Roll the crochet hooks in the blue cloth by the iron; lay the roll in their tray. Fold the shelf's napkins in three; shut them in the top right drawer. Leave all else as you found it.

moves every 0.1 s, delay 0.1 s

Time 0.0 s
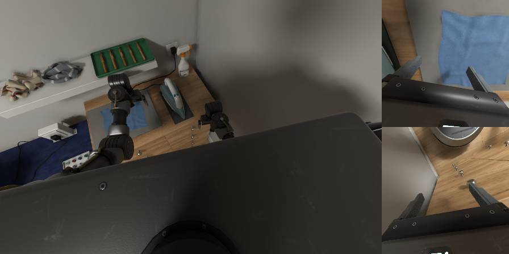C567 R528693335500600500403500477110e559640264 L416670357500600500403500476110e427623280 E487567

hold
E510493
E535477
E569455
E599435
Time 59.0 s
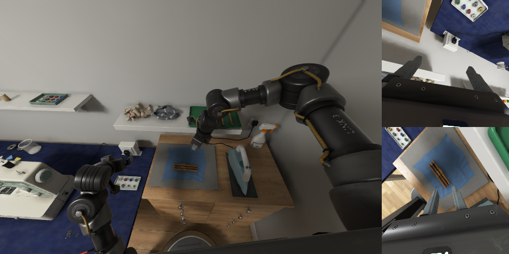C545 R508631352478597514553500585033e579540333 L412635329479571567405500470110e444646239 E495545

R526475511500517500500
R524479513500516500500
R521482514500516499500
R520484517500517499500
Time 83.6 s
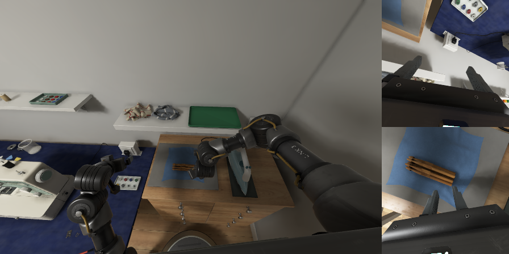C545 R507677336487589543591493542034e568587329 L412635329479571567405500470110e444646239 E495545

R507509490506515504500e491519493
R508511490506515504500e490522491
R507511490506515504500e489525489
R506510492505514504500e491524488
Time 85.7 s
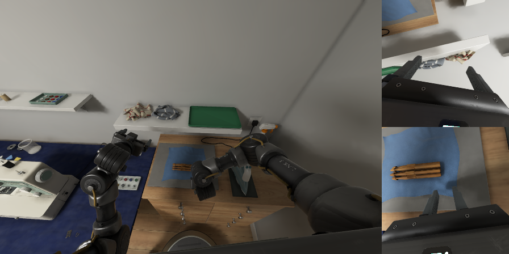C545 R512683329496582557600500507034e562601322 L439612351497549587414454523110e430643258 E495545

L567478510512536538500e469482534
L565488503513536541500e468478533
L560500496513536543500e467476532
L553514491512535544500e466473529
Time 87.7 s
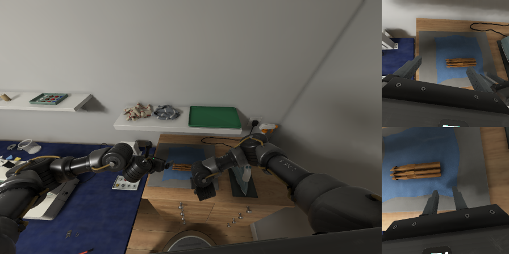C545 R512683329496582557600500507034e562601322 L461650341521574563595500468110e380597294 E495545

hold
L501512497499499500483
L502525493498497500460
L503539489496496501460
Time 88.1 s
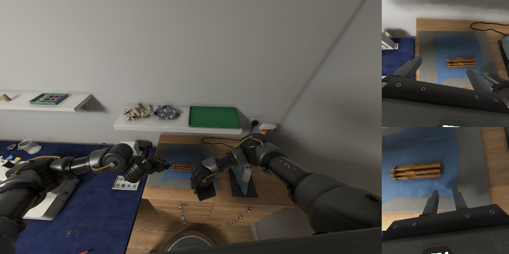C545 R512684329496582557600500507034e562601322 L461654340520575563595500469106e380600291 E495545

L505545487496495501460
L506549487495495501460
L505548488495495501464
L504541491496496501500
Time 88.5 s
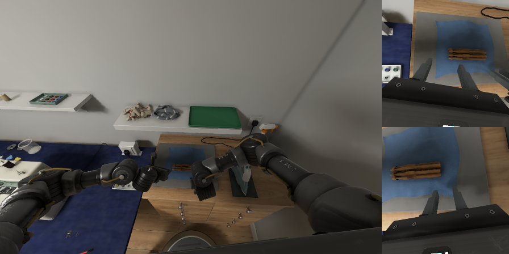C545 R512683329496582557600500507034e562601322 L463673335515579559597500476048e384609287 E495545

L504532493497496501500
L503516496498498500500
L501505498
hold
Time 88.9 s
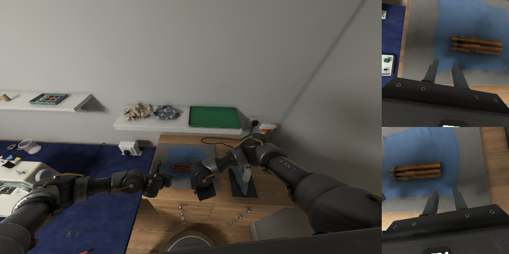C545 R512683329496582557600500507034e562601322 L464683333511582556598500480034e387612286 E495545

hold
hold
R500504503 L501504503
R500508506 L502508506
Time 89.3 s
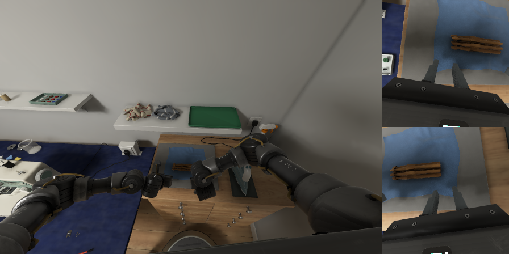C545 R512683329496582557600500507034e562601322 L464684333512582556598500480034e387612286 E495545

R500510507 L502510506
R500511505 L501510505
R500511502 L501511503
R500511501 L500511501
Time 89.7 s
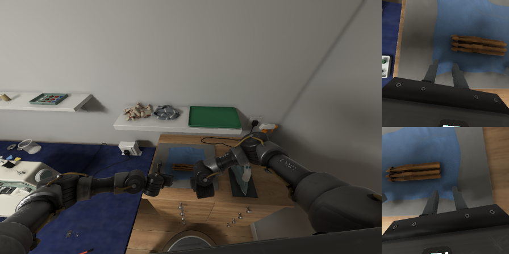C545 R511688332496582558600500507034e563600323 L465688335512582556598500480034e389613287 E495545

L500507500
hold
R500502501 L500502500
hold
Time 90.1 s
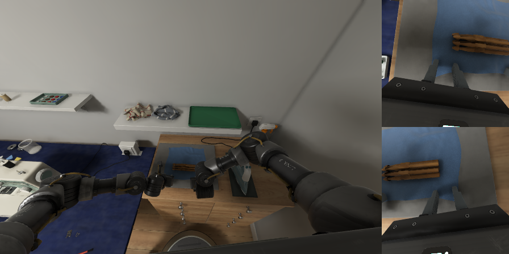C545 R511690332496582558600500507034e562600323 L465690335512582556598500480034e390613288 E495545

hold
R499502500499500500494 L501502499500500500494
R498502500 L503502499
R497502500 L504502499
R497502500500500500494 L503502499499500501494
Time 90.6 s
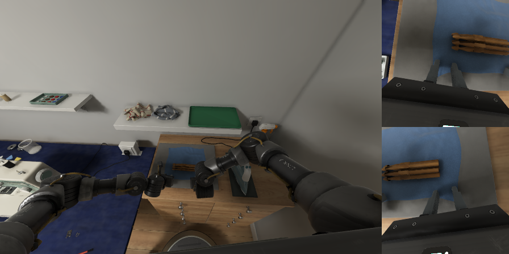C545 R511690332496582557600500507028e562600323 L465690335512581557598499480028e390613288 E495545

R496502500 L504502499
R496502500500500500494 L503502499499500500494
R495502500 L503503499
R496502500499500500494 L502502500500500500494
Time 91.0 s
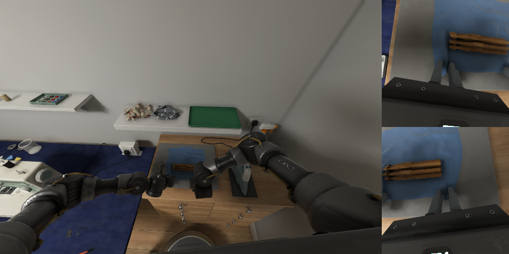C545 R510690332496582558600500507016e561600323 L467690335512582556598500480016e391614288 E495545

R495502499 L503502499
R496502499499500500497 L503502499500500500497
hold
R498502500500500501497 L501502500499500500497
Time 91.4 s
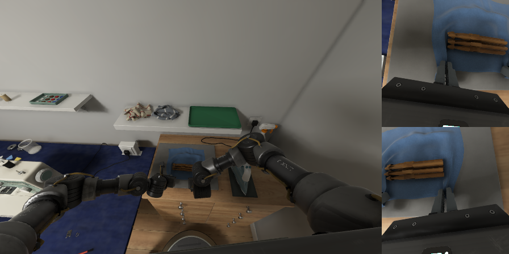C545 R508690332496582557600500507007e560601322 L468690335512581557598500480004e392614288 E495545

hold
hold
L501502500
R500502500499500500497
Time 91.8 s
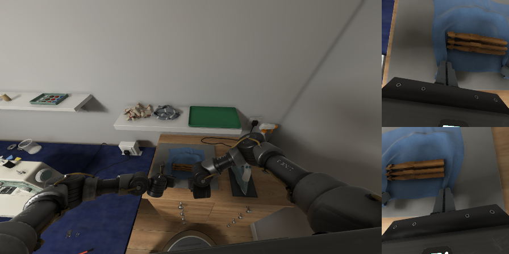C545 R508690332495582558600500507002e560601323 L468690335512582556598500480002e392615288 E495545

L501502500500500500504
hold
R500502500500500500504
hold
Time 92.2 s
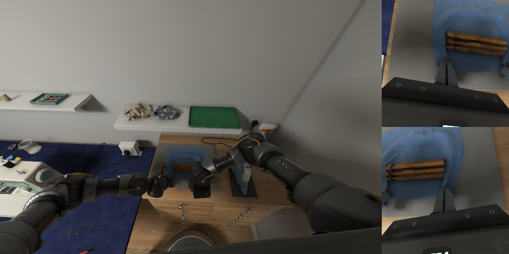C545 R508690332496582558600500507002e560601323 L468690335511582557598500481002e392615288 E495545

hold
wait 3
R500498500498500500500 L501499500498501500500
R500495501497500500500 L501495501497501501500
R500490503496500500500 L501491503496500501500
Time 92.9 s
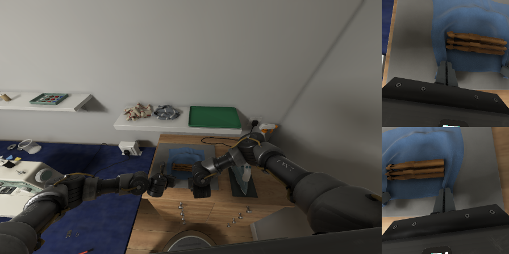C545 R508689332496583556600500507002e561600322 L468689334512583555598500480002e393615287 E495545

R500488503496500499500 L501488504496500501500
R500487504494500499500 L501487505494500501500
R501488506492500499500 L500488506492500502500
R501489508491500500500 L499489508491499502500
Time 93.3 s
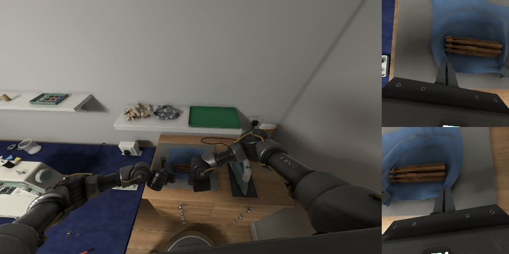C545 R508684334497587549600500508002e562596325 L469684337511587548598499480002e396617288 E495545

R501491510491500500500 L500491510491499502500
R501493510491500499500 L501493510492500502500
R500493510492500499500 L500494509492500503500
R500495508492500499500 L500494509491500503500e518486522
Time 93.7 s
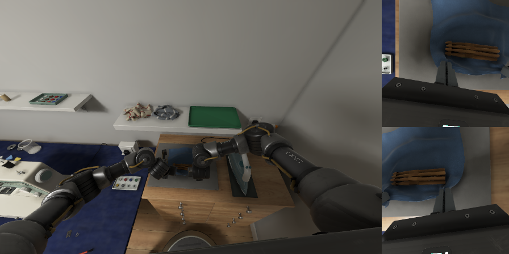C545 R508681338497593537600500508002e564590327 L468681341508592537598500480002e404616293 E495545

R500495509491500500500 L501495509491500502500e516483523
R501497510491500500500 L501497510491500502500e514482521
R502499511491500499500 L500500510491500502500e515484519
R501501511492500499500 L501500511491500502500e516484518
